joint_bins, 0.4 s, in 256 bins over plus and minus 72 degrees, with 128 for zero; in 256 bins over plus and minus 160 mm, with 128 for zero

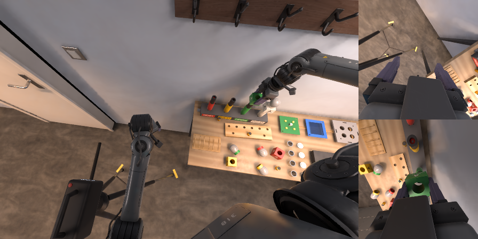R joints 17 91 -51 90 -51 8 40, 328 -599 249, 10 12 -99, 77 -64 0, 51. L joints 15 -4 -39 90 12 -100 27, 462 -12 241, 12 0 -99, 0 -100 0, 94. Torso joints 710. Base. Camera 208 -30 967, 31 -19 -93, -53 -85 0

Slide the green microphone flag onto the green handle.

129 126 129 125 126 127 126 128 128 128 128 128 128 128 128 255 128 128 128 128
